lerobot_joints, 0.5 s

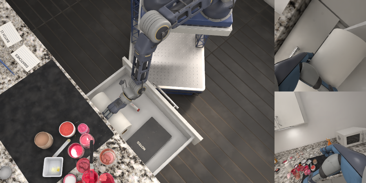R joints 71 -33 -2 129 67 51 -8, 437 -336 764, 85 26 -45, 30 -95 1, 81, tips 13 -10 103, 18 89 104, 3 90 105, -11 90 102. L joints -54 88 -16 75 -2 -43 17, 678 -337 76, 30 -28 -91, -62 67 -41, 81, tips 13 13 101, 18 -93 101, 3 -91 104, -10 -91 102. Torso joints 592. Camera 1027 -194 1340, -36 -1 -93, -7 100 2
{"right_j1.pos": 71.2, "right_j2.pos": -33.3, "right_j3.pos": -2.3, "right_j4.pos": 129.1, "right_j5.pos": 67.0, "right_j6.pos": 50.6, "right_j7.pos": -7.9, "right_grip.pos": 100, "right_thumb_x.pos": 12.5, "right_thumb_y.pos": -10.3, "right_thumb_z.pos": 103.3, "right_index_x.pos": 17.8, "right_index_y.pos": 89.0, "right_index_z.pos": 104.3, "right_middle_x.pos": 3.3, "right_middle_y.pos": 89.6, "right_middle_z.pos": 105.3, "right_ring_x.pos": -10.6, "right_ring_y.pos": 89.9, "right_ring_z.pos": 102.2, "left_j1.pos": -53.6, "left_j2.pos": 87.7, "left_j3.pos": -15.7, "left_j4.pos": 75.4, "left_j5.pos": -1.7, "left_j6.pos": -43.3, "left_j7.pos": 16.8, "left_grip.pos": 100, "left_thumb_x.pos": 13.2, "left_thumb_y.pos": 12.6, "left_thumb_z.pos": 101.4, "left_index_x.pos": 17.9, "left_index_y.pos": -92.6, "left_index_z.pos": 101.2, "left_middle_x.pos": 3.4, "left_middle_y.pos": -91.3, "left_middle_z.pos": 103.9, "left_ring_x.pos": -10.3, "left_ring_y.pos": -90.8, "left_ring_z.pos": 102.4, "t1.pos": 591.7}

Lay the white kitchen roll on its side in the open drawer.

{"right_j1.pos": 71.2, "right_j2.pos": -33.3, "right_j3.pos": -2.3, "right_j4.pos": 129.2, "right_j5.pos": 67.1, "right_j6.pos": 50.6, "right_j7.pos": -7.9, "right_grip.pos": 100, "right_thumb_x.pos": 12.5, "right_thumb_y.pos": -10.3, "right_thumb_z.pos": 103.3, "right_index_x.pos": 17.8, "right_index_y.pos": 89.0, "right_index_z.pos": 104.3, "right_middle_x.pos": 3.3, "right_middle_y.pos": 89.6, "right_middle_z.pos": 105.3, "right_ring_x.pos": -10.6, "right_ring_y.pos": 89.9, "right_ring_z.pos": 102.2, "left_j1.pos": -53.0, "left_j2.pos": 90.6, "left_j3.pos": -15.5, "left_j4.pos": 70.8, "left_j5.pos": -1.3, "left_j6.pos": -41.6, "left_j7.pos": 16.4, "left_grip.pos": 100, "left_thumb_x.pos": 12.2, "left_thumb_y.pos": 11.6, "left_thumb_z.pos": 101.9, "left_index_x.pos": 17.9, "left_index_y.pos": -92.2, "left_index_z.pos": 102.2, "left_middle_x.pos": 3.4, "left_middle_y.pos": -89.4, "left_middle_z.pos": 104.4, "left_ring_x.pos": -10.3, "left_ring_y.pos": -89.3, "left_ring_z.pos": 103.4, "t1.pos": 591.7}
